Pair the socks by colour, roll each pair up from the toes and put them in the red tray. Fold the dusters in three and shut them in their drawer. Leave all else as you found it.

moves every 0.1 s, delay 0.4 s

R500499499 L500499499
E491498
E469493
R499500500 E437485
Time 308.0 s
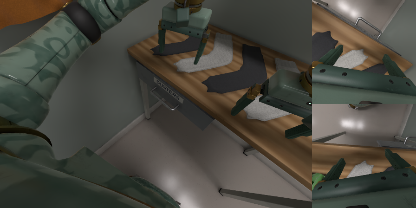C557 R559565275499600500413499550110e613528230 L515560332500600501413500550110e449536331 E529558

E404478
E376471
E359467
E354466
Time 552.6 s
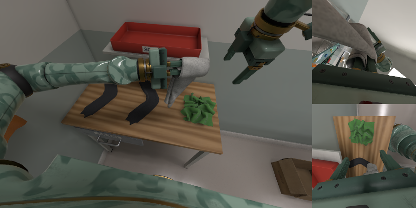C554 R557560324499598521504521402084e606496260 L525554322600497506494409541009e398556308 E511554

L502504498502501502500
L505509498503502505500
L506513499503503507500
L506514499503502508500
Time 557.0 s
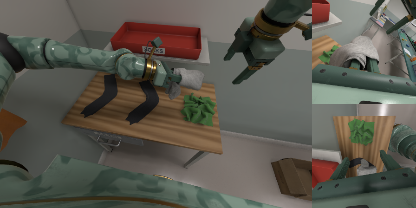C554 R557560324499598521504521402084e606496261 L526572328595532504513473405017e404538314 E511554

hold
hold
hold
hold
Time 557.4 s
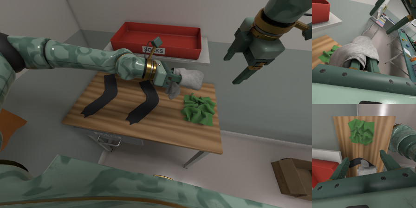C554 R557560324499598521504521402084e606496260 L526572328595532504513473405017e404538314 E511554

L500498500501500499500
L502489501504500494500e499507499
L505481503508500490500e498514498
L504486502512502493500e499516498
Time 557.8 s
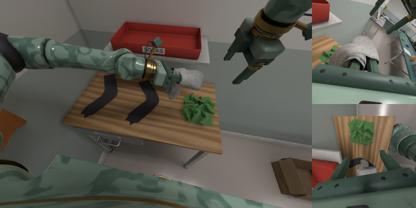C554 R557560324499598521504521402084e606496260 L526572328595532504513473405017e404538314 E511554

L501494501516503498500e499512498
L500499500523505501500e497514497
L500499499530507502500e498516497
L499500499536508502500e499515497
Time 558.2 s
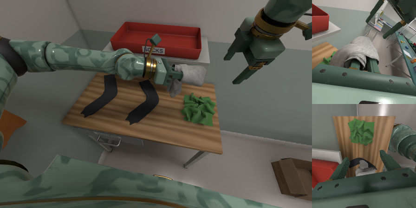C554 R557560324499598521504521402084e606496260 L527567329597522506510482402017e404542313 E511554

L499500500539509502500
L500499500540509503500e500500500
L501499499541509503500e501502500
L500500499541509503500
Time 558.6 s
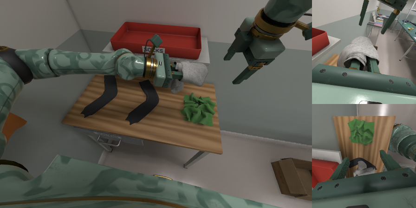C554 R557560324499598521504521402084e606496260 L527567329597522506501523403017e403548312 E511554

L500499499540509503500e500499500
L500499499540509503500e501500500
L500500499540510503500e500500500
L500499500541509503500e501501500
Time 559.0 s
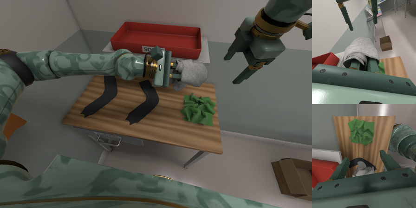C554 R557560324499598521504521402084e606496260 L527567329597521506488573433017e403548312 E511554

L500500500541509503500e500500500
L500500499541509503500e500499500
L500499499541509503500e500501500
L500499499540509503500
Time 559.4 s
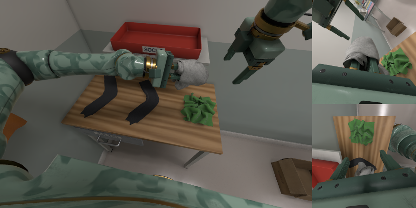C554 R557560324499598521504521402084e606496260 L527567329597521506479597487017e403548312 E511554

L500500500540509503500
L499500500540509504500e502475504
L499500500540509504500
L500499500538509503500
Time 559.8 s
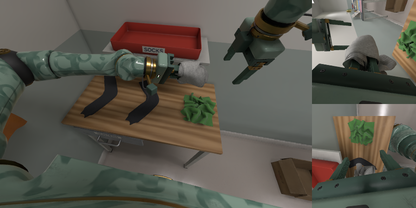C554 R557560324499598521504521402084e606496260 L527567329598521506478586547017e403547312 E511554

L500500499533508503500
L500499499526506502500
L500499500519504501500
L500499500510502501500
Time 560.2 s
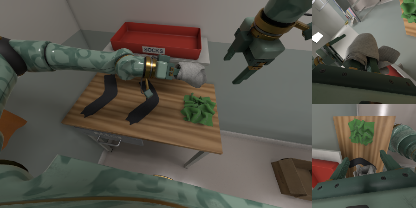C554 R557560324499598521504521402084e606496261 L527567329597522506484544588017e404539314 E511554

hold
L500500499500500500500
hold
hold
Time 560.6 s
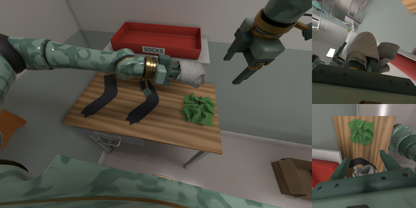C554 R557560324499598521504521402084e606496261 L527567329597522506490516598017e404539314 E511554

hold
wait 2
R494500503499500502509 L500499500500500500497
R487500507497500504515
R480501510496499506500 L500500500500500500497
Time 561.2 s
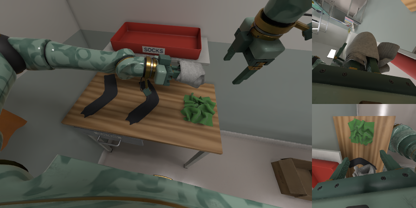C554 R557560324499598521504521402084e606496261 L527567329597522506490516598017e404539313 E511554

R475502512495498508506
R473504512495498509500 L499499499501500500497
R473505510495499509505
R476506506495499508500 L500500499500500500503
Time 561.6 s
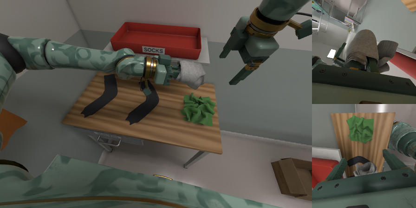C554 R552560326494598517504518402099e603497264 L527567329597522506490516598011e404539314 E511554

R479507504496499507500
R482511502498499505500
R484517501
R486522499
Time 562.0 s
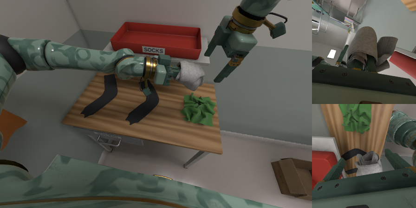C554 R542562331482598509504510401110e598502272 L527567329597522507490516598009e404539313 E511554

R488524497
R492521496
R495517496
R498509497 L500499499
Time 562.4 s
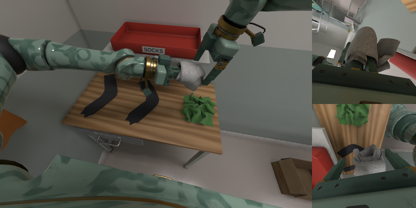C554 R535569332478597507504508400110e595506276 L527567329597522507490516598009e404539313 E511554

hold
hold
R500499500
hold
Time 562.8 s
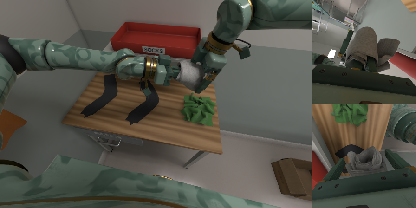C554 R532576331478597507504508400110e595510278 L527567329597522506490516598009e404539313 E511554

hold
hold
hold
hold
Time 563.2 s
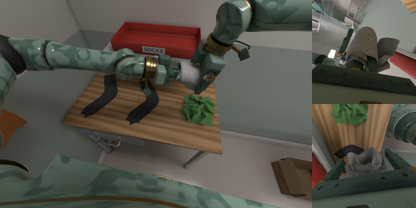C554 R532576331478597507504509400110e595510278 L527567329597522506490516598009e404539313 E511554

R500499499500500500495
hold
R500500500500500500495
R500500500
R500500499500500500495
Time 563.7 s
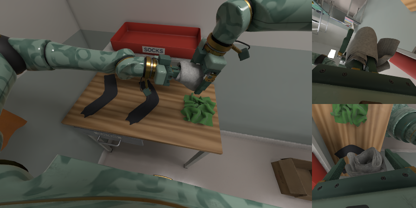C554 R532576331478597507504509400110e595509278 L527567329597522507490516598009e404539313 E511554

R500499499
R500499500500500500495
hold
R500500499500500500495
